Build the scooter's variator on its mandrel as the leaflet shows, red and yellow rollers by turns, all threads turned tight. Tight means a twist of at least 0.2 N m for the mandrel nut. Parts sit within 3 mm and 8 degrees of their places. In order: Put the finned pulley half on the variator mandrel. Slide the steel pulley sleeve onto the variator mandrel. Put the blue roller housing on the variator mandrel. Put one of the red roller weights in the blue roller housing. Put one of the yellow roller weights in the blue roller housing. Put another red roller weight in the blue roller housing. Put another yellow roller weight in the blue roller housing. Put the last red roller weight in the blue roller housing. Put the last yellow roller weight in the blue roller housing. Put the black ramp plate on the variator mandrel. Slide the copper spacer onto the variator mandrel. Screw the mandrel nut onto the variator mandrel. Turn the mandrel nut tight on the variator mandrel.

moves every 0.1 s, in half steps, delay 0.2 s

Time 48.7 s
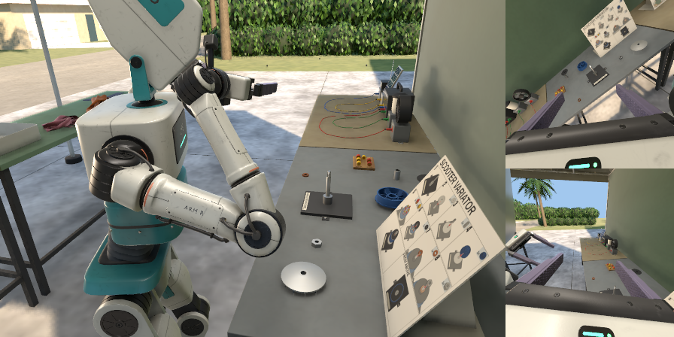C523 R494538483538514591591515460128e498590390 L464563560578557474447539424128e372588590

hold
B500500502
B500500508
B500500517
B500500526
L499500502 B500500534
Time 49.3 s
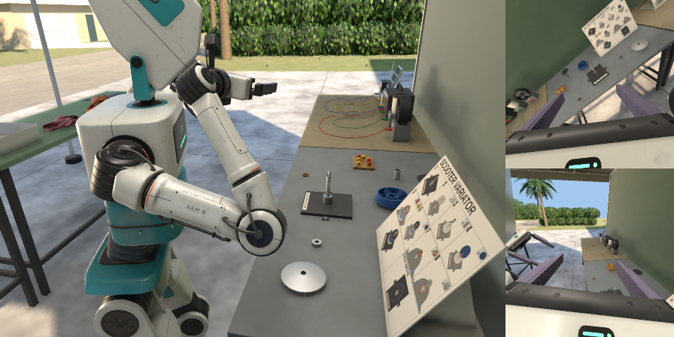C523 R494538484536514592591515462128e499590391 L463563561579557476449539423128e371588589

B500500541
R499500502 B500500548
B500500555
B500500561
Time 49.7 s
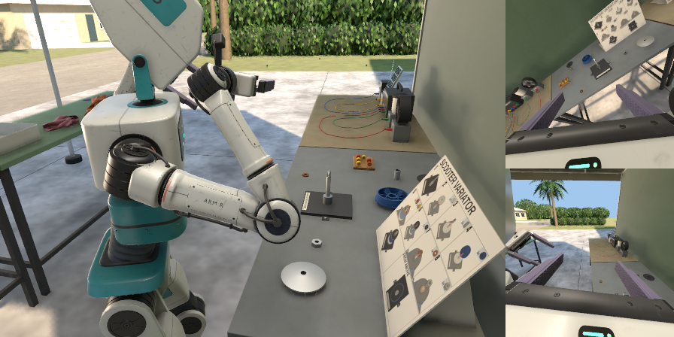C523 R492538493526514595595515472128e507590400 L452563566581557485458539418128e359588585

B500500566
L498500499 B500500571
B500500575
B500500578
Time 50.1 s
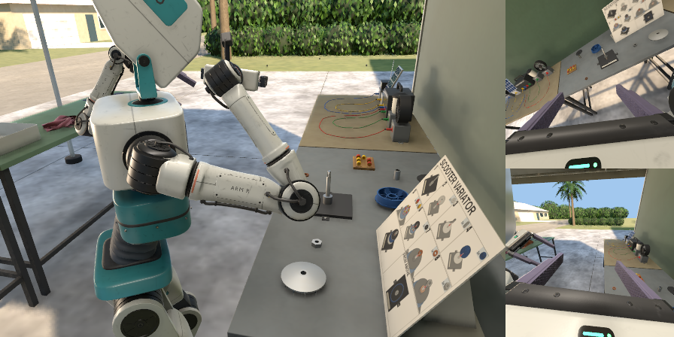C523 R487538509507514599598515491128e518590418 L434563572583556500474539411128e340588573

L499500502 B500500580
B500500581
L500500500 B500500582
R500500500 B500500582
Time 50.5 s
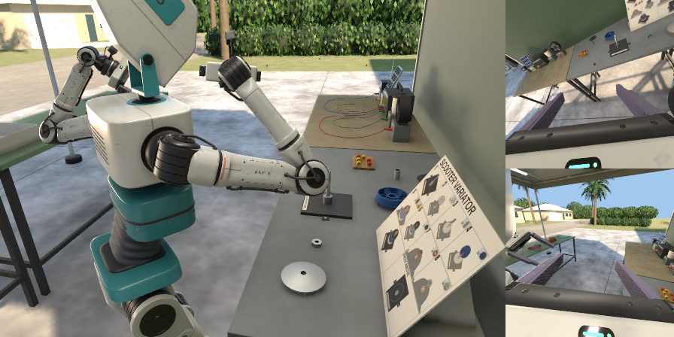C523 R475538525483514598598515514128e528590445 L409563575580556520496539408128e318588553

B500500580
B500500577
R500500500 B500500574
B500500571
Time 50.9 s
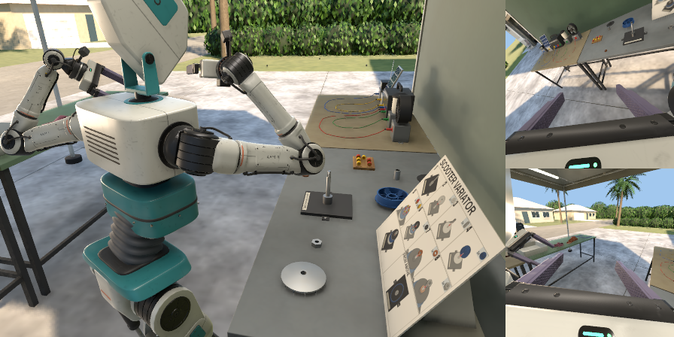C523 R460538540460514591591515538128e531590475 L383563571573556539519539410128e300589528

B500500566
B500500560
B500500554
L502500501 B500500547
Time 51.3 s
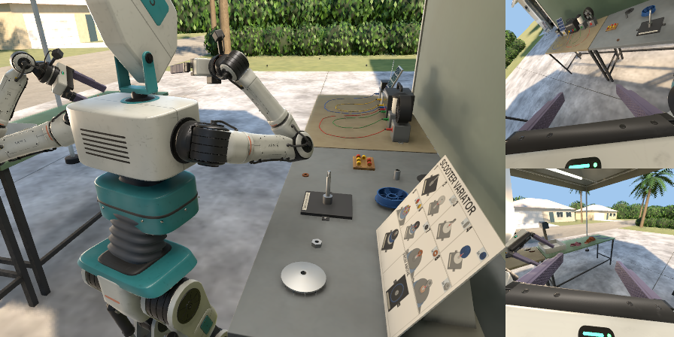C523 R445538548442514580581515556128e527590500 L363563563563556554537539416128e291589502

B500500540
B500500533
R503500499 B500500525
B500500516
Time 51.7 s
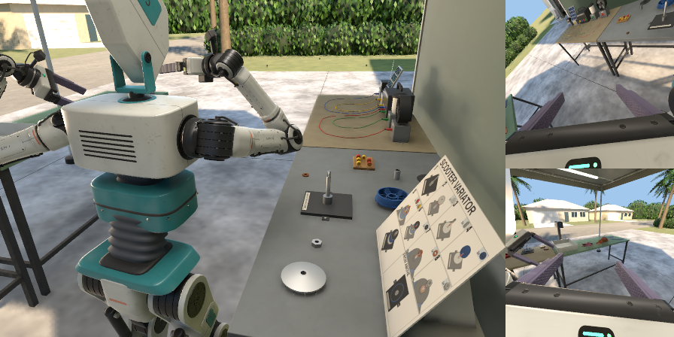C523 R434538552431514571573515567128e521590517 L351563555555556562548539422128e288588484

L502500501 B500500507
B503500502
B509500500
B517500500
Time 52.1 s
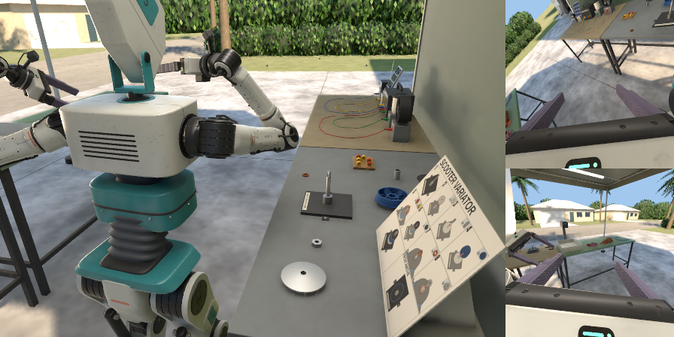C523 R431538553429514569570515570128e519590523 L348563553552556564552539424128e287588478

B526500500
B534500501
B541500501
B547500501
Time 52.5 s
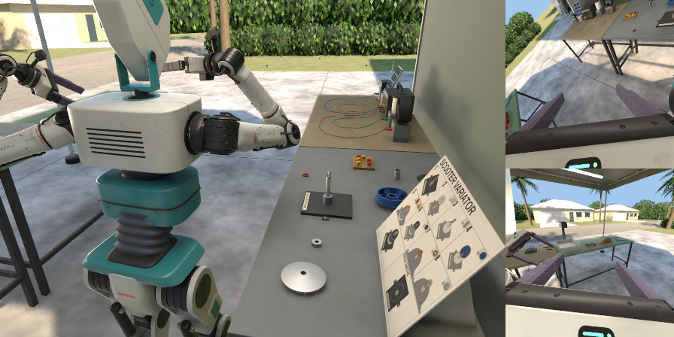C523 R434538561429514569570514570128e521590529 L351563561552556564552539424128e289588484

B553500501
B559500501
B563500501
B566500502
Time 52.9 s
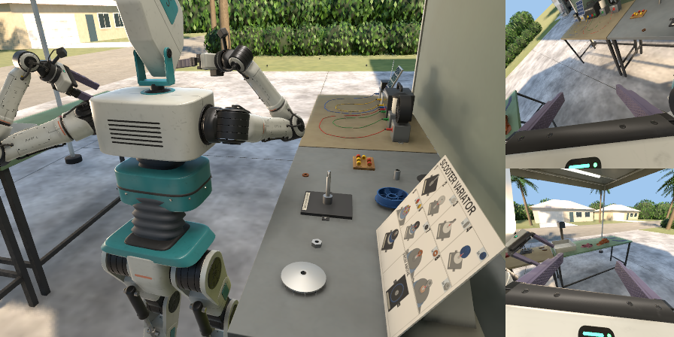C523 R440538582428514568570514570128e527590549 L357563581552556564552539424128e296588503

B568500502
B569500501
B570500501
B569500501
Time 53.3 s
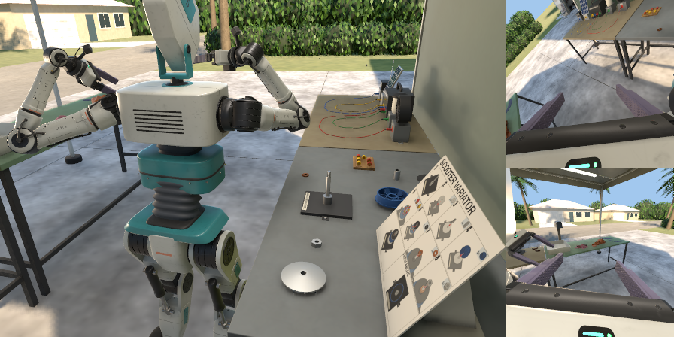C523 R449538610428514568570514570128e536590577 L366563609552556564552539424128e305588530

B568500501
B565501501
B561501502
B557500502
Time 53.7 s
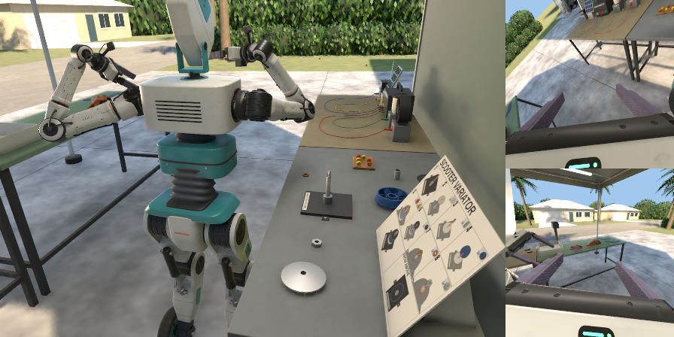C523 R458538639428514568569515571128e546590606 L375563638552557564552539424128e314588558

B552500501
B546500500
B539500500
B531500501
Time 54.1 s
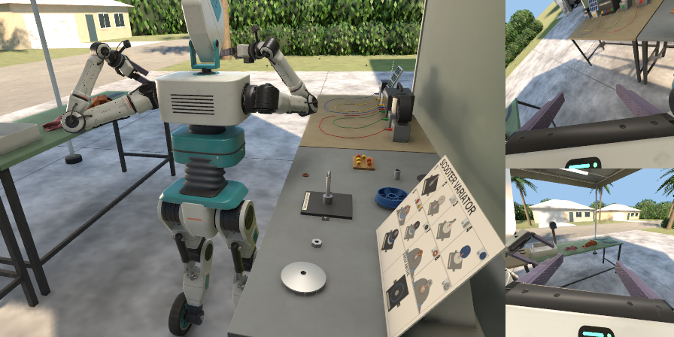C523 R465538662428514567569515571128e553590631 L382563661551557564553539424128e322588582

B524500501
B516500500
B507500500
B501500498
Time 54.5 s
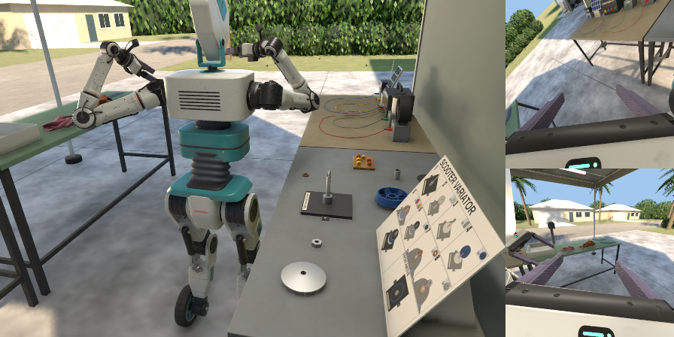C523 R469538674427514567569515571128e557590645 L386563673551557565553539424128e326588596

B500500493
B500500487
B500500481
B500500474
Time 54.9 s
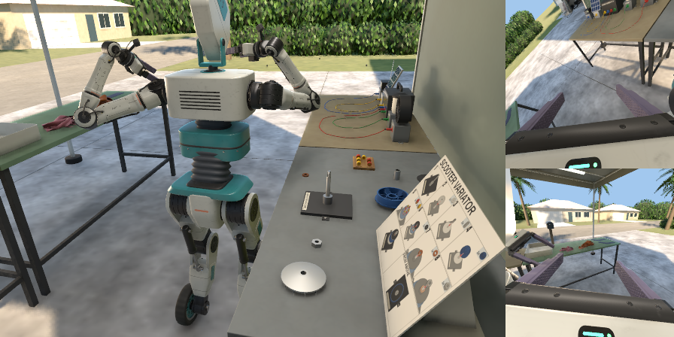C523 R470538674428514568570514570128e558590645 L387563674552556564552539424128e327588599

L501500498 B501500468
R503500499 L502500501 B501500462
B500500457
B500500452
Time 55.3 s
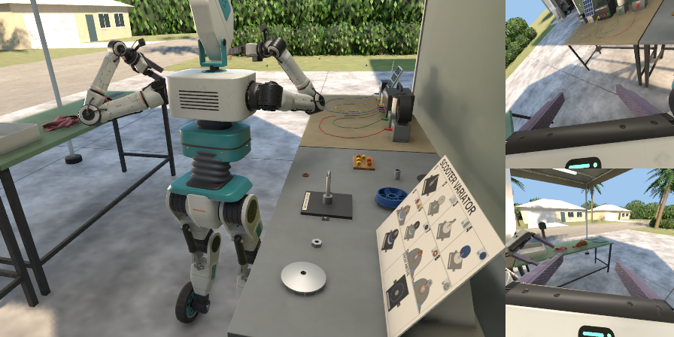C523 R477538673434514574576515564128e562590637 L394563679557556559545539420128e327588608

B500500447
B500500442
L502500501 B500500437
B500500433
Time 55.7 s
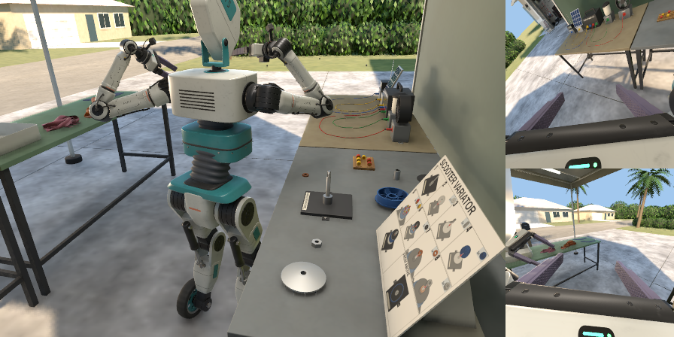C523 R489538668447514583584515552128e567590620 L408563687566557550532539414128e331588626

B500500429
B500500426
B500500423
B500500421
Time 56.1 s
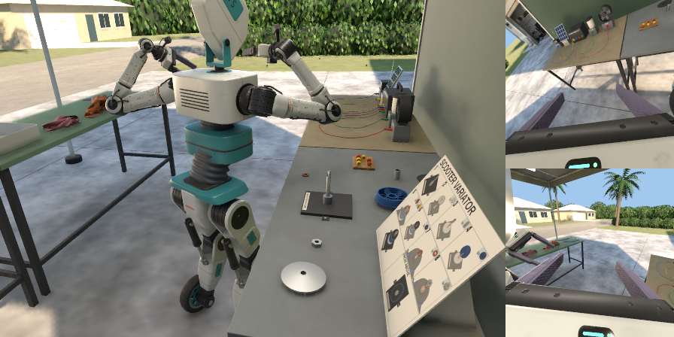C523 R504538658465514593593515533128e570590596 L429563694575557535514538409128e340588649

B500500419
B500500418
B500500416
B500500415
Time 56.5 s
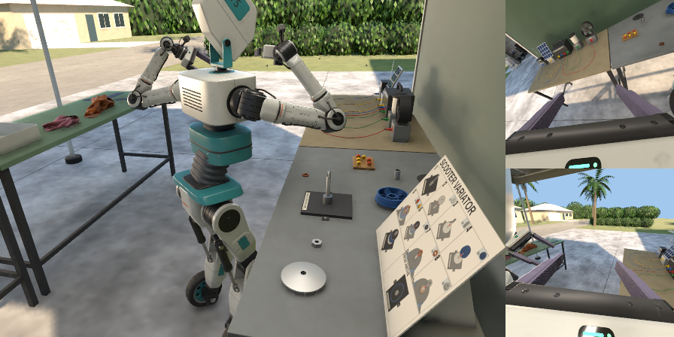C523 R518538643489514598598515509128e568590568 L454563696581557516491538408128e356588674

B500500415
B500500416
L500500500 B500500417
B500500418
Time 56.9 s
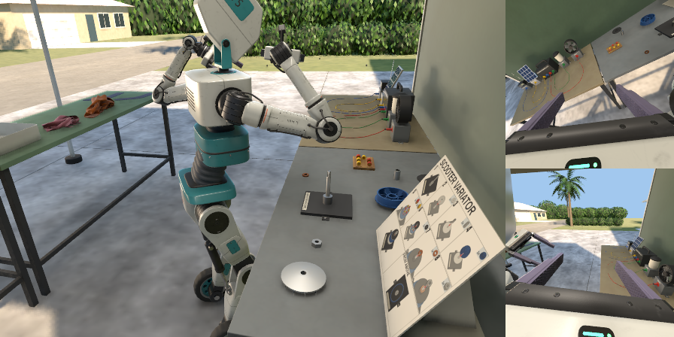C523 R529538625514514598598515484128e557590539 L481563692582557494468538414128e381588696

B500500420
B500500422
B500500424
B500500427
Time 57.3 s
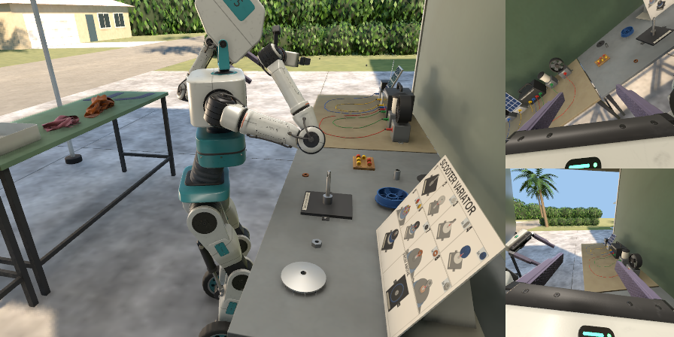C523 R534538604538514591591515460128e540590514 L504563682578557474447538424128e408588710

B500500431
B500500435
B500500439
B500500444
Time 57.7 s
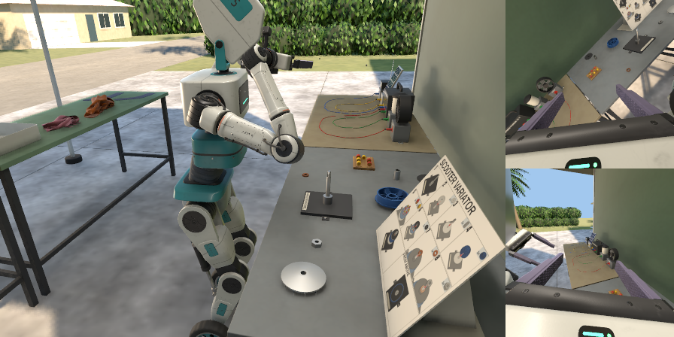C523 R535538586557514581580515441128e520590496 L522563668571557458432538437128e436588717

B500500449
B500500454
L499500502 B500500459
B500500465
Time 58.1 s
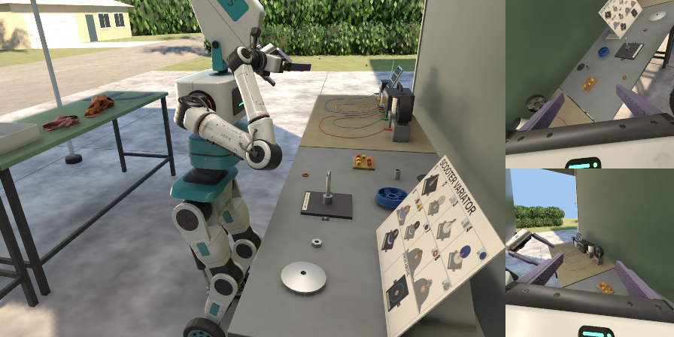C523 R532538572570514570569515429128e502590486 L534563655563557447423538450128e457588718

B500500471
B500500477
B500500483
R501500503 L499500502 B500500489
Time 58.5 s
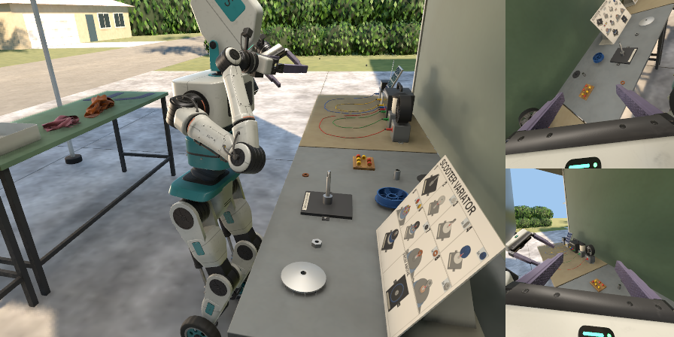C523 R530538564576514563561515422128e490590481 L539563647557557441418539458128e471588716

hold
hold
hold
hold
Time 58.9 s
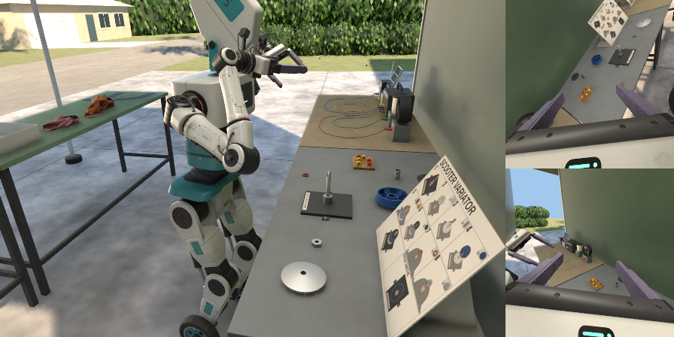C523 R529538562578514561559515421128e486590479 L541563644556557439417539460128e475588715

R499516480500504507500
R500534457500508514500
R500552435500512522500
R500564421498514528500
R498570412497518529500
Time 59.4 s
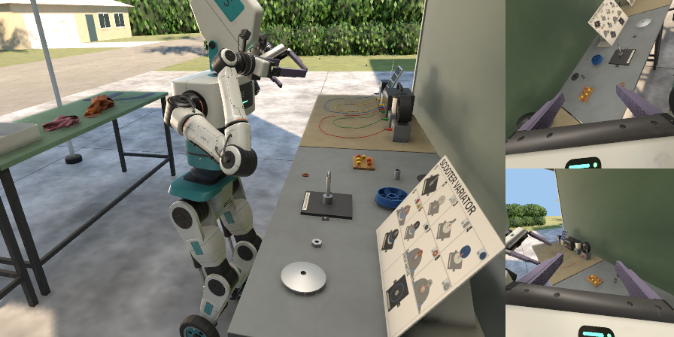C523 R529542558579518559556518419128e483592477 L541563645556556439417539460128e475588715

R496574408497520529500
R497576407499522531500e437526480
R497574407499522531500e441524485
R497574407497522529500
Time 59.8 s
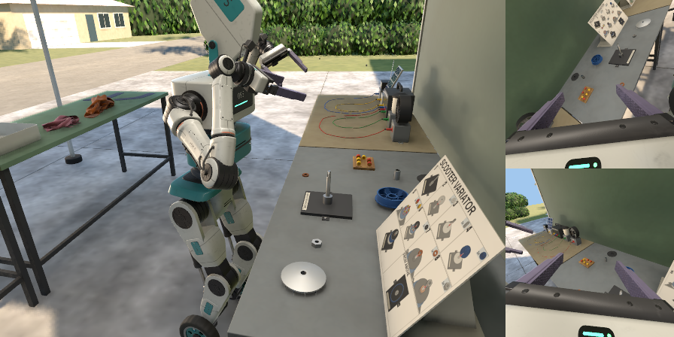C523 R529557539580536548541527413128e469598470 L541563644556556439417539460128e475588715

R497574407496524528500e423506475
R494574407497524527500e411494475
R494572407497526527500
R495570406497526527500
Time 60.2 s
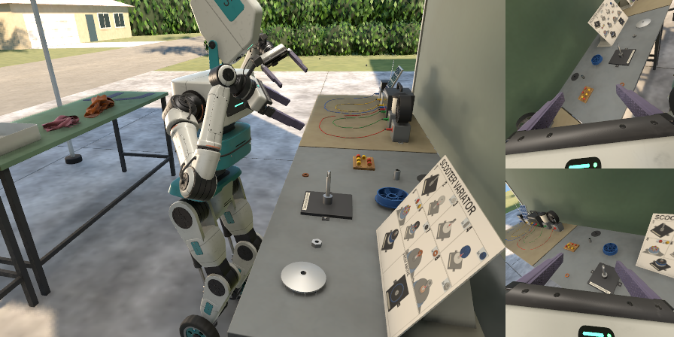C523 R528573519577553534519532407128e454603466 L541563644556556439417539460128e475588715

R495572406498528525500
R494572405496528524500
R493570406494528523500
R493570406494530523500e471502500
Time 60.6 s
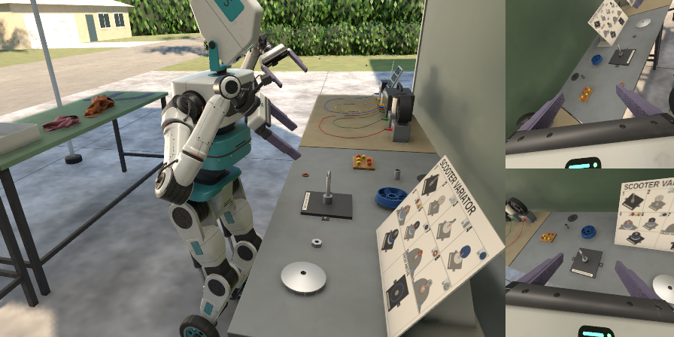C523 R527589498570568519494532406128e440603464 L541563644556556439417539460128e475588715

R493572406494530520500
R493570406494530520500
R493568406492530519500
R493568406492530519500
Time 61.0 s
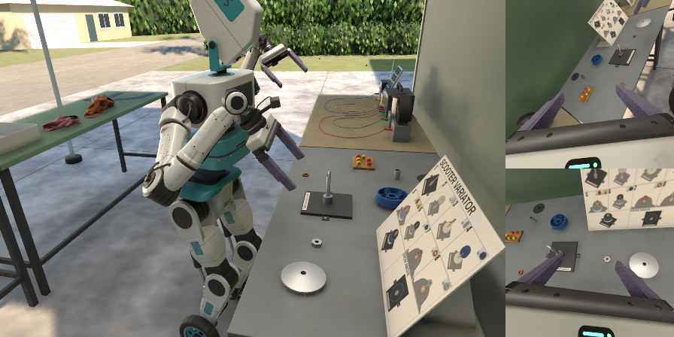C523 R526605478560580502469526408128e432603464 L541563644556556439417539460128e475588715

R493568406491532518500
R493568406489532517500
R492566408490532515500
R493562413491530513500
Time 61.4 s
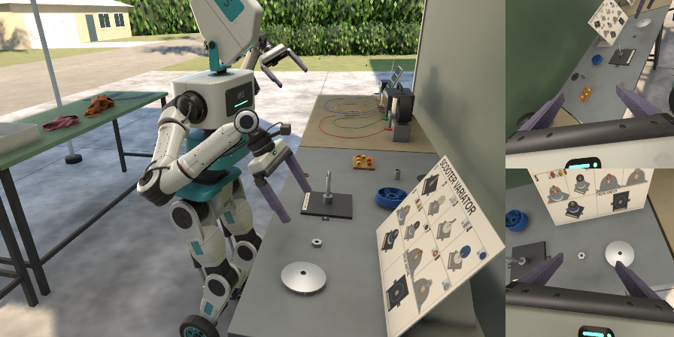C523 R524620457547587486446515417128e430602464 L541563644556556439417539460128e475588715

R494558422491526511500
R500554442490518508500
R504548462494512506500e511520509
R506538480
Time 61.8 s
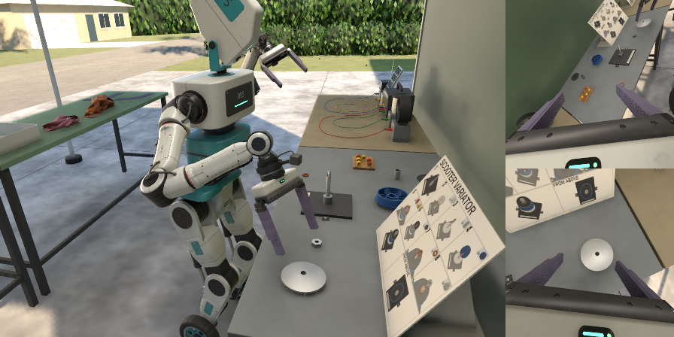C523 R522634438532590471428503430128e432603464 L541563644556556439417539460128e475588715

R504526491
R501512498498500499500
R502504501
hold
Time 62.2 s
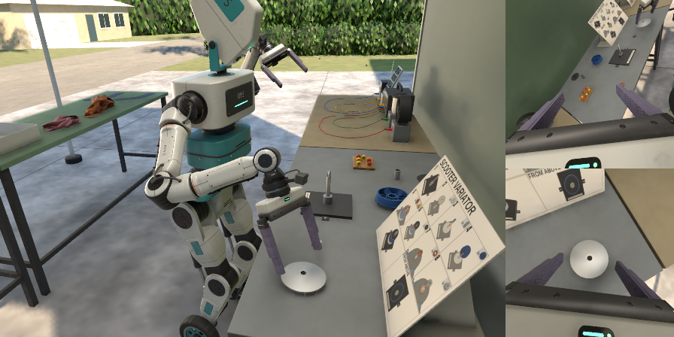C523 R523642432528590467425500434128e434606465 L541563644556557439417539460128e475588715

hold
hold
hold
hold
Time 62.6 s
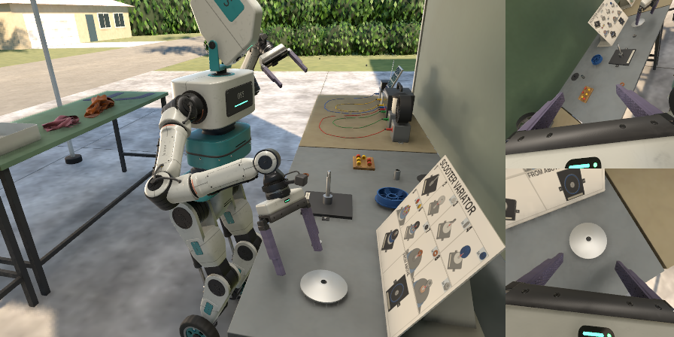C523 R523643432529590467425500434128e434607466 L541563644556557439417539460128e475588715

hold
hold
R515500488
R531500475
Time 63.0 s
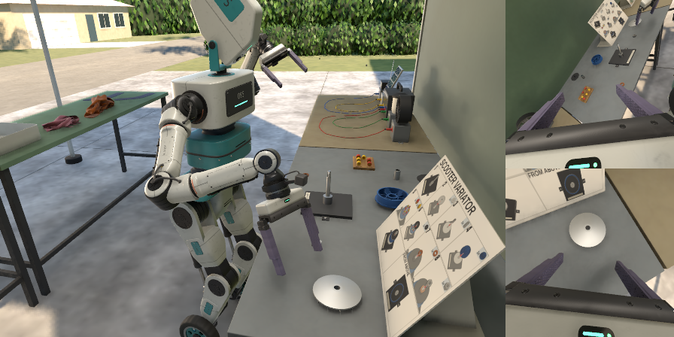C523 R523643432529590467425500434128e434607466 L541563644556557439417539460128e475588715

R541498467
R541498467
R533498472
R526500479
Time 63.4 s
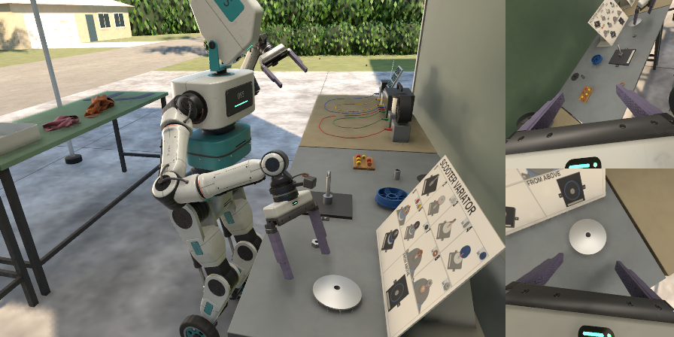C523 R529643428528590467425500434128e440606466 L541563644556557439417539460128e475588715

R516500487
R507498493
R504498498
hold
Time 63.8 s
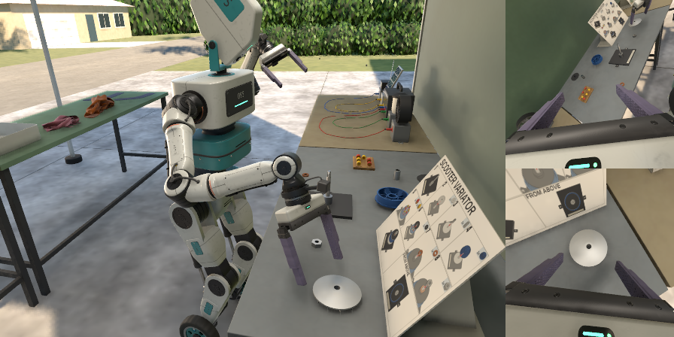C523 R535643423528590467425500434128e447605466 L541563644556557439417539460128e475588715

hold
hold
hold
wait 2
R512500489
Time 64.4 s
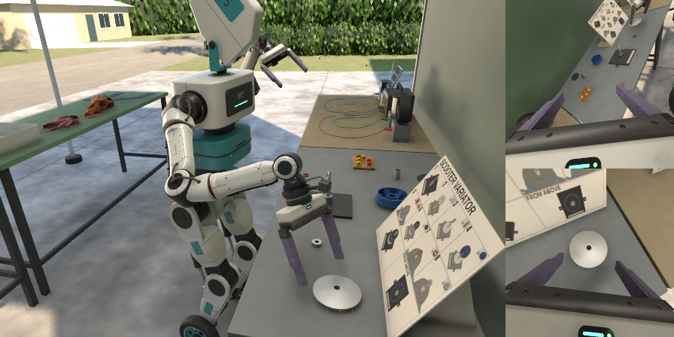C523 R535643423529590467425500434128e447605466 L541563644556557439417539460128e475588715

R526500479
R529502478
R524500482
R515498488
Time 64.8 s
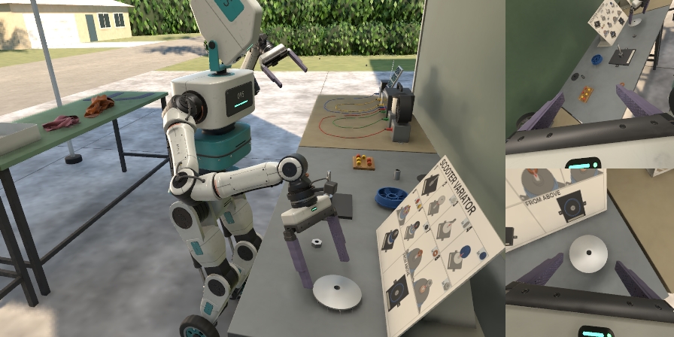C523 R539643420529590467425500434128e451604466 L541563644556557439417539460128e475588715

R509500494
hold
hold
hold
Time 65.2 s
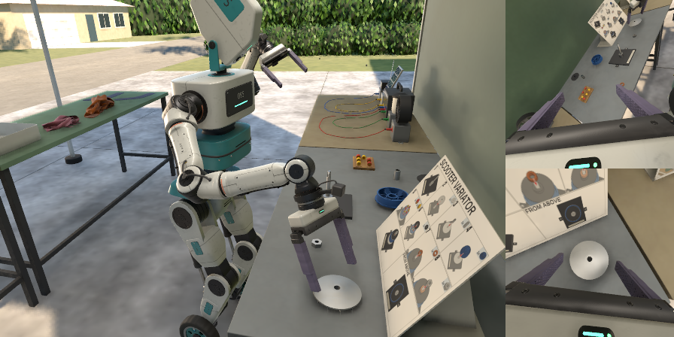C523 R542643418529590467425500434128e455603467 L541563644556556439417539460128e475588715

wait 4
R502516497
R504530493
R506536494
R504530493
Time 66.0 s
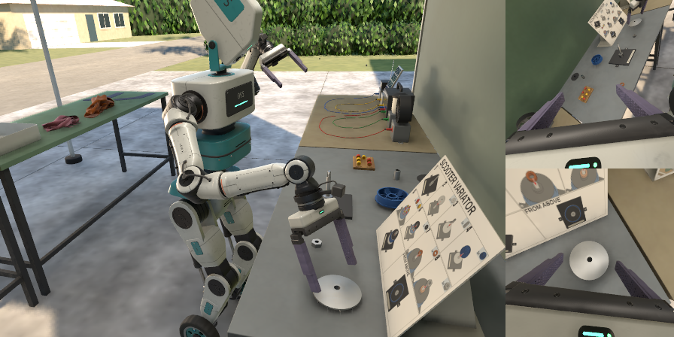C523 R542644417529590467425500434128e455603467 L541563644556556439417539460128e475588715

R505524496
R504520498
R504516498
R501510498501500498460
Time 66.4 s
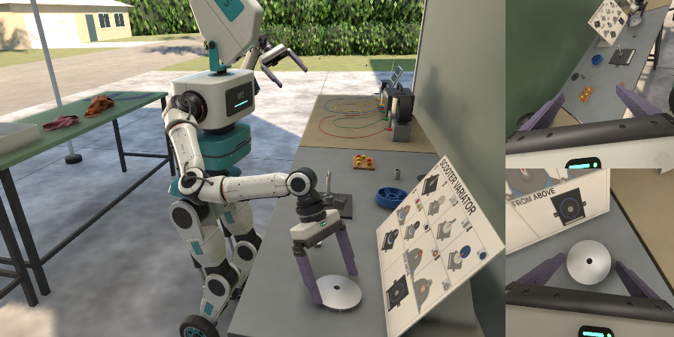C523 R543651416529590467425500434128e456605468 L541563644556556439417539460128e475588715

R500504500501500498460
R500500500500500500460
R500500500500500500460
R500500500500500500490
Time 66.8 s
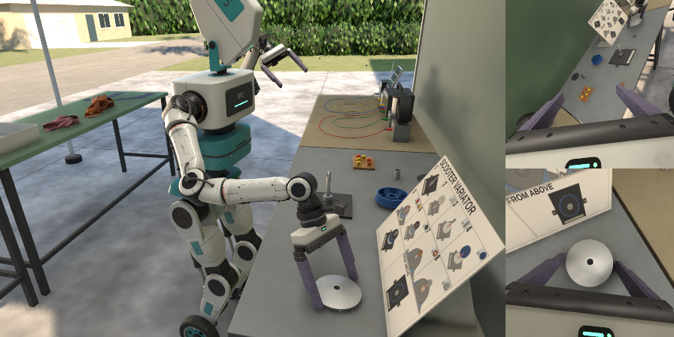C523 R543653416529590467425501434118e456606468 L541563644556557439417539460128e475588715

R500500500500500500490
R500500500500500500490
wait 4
R500478500499496502500
R501452506501490503500
R504426519502484501500
